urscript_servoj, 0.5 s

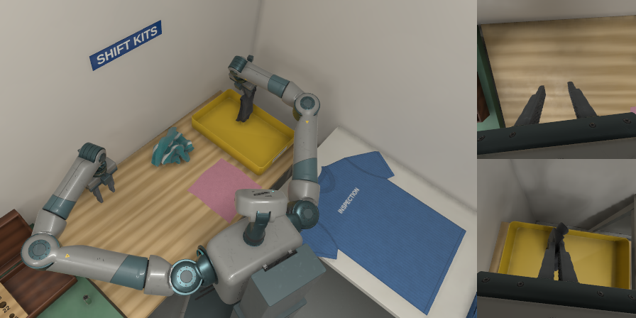R joints 117 37 -113 69 -93 96 -82, 748 -444 1007, 14 -41 -90, -95 -33 0, 7. L joints 108 57 -91 107 103 -100 76, 554 340 952, 0 0 -100, 41 -91 0, 51. Torso joints 550. Base. Camera -284 413 2253, 46 -39 -80, -52 -85 11
servoj([2.0473, 0.6400, -1.9795, 1.2119, -1.6305, 1.6737, -1.4339]) # right
rq_move(240) # right
servoj([1.8775, 0.9899, -1.5801, 1.8744, 1.8048, -1.7510, 1.3267]) # left
rq_move(154) # left
set_torso([0.550])
set_base([0.000, 0.000, 0.0000])

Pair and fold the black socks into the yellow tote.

servoj([1.8872, 0.5153, -1.9473, 0.9576, -1.6452, 1.5173, -1.4939]) # right
rq_move(245) # right
servoj([1.8778, 0.9904, -1.5799, 1.8752, 1.8051, -1.7511, 1.3272]) # left
set_base([0.000, 0.000, 0.0003])
